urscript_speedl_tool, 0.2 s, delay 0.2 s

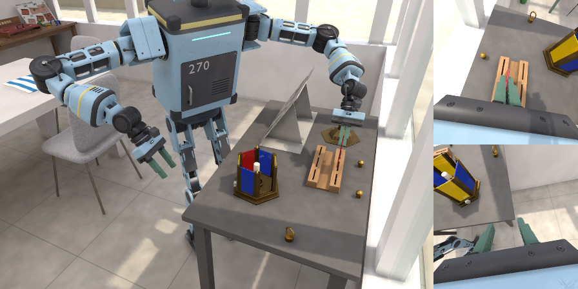R -191 631 818, 54 81 -22, -38 0 -92, 50. L 446 657 980, -27 77 -58, -91 -1 41, 3. Base. Camera 806, -2 55 84, 100 4 0

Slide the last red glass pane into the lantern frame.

speedl(in_tool([0.000, 0.000, 0.000, 0.00, 0.00, 0.00]), a=5) # right
rq_move(140) # right
speedl(in_tool([0.214, 0.099, -0.056, -0.30, 0.00, 0.37]), a=5) # left
rq_move(254) # left
set_base([0.000, 0.000, 0.00])
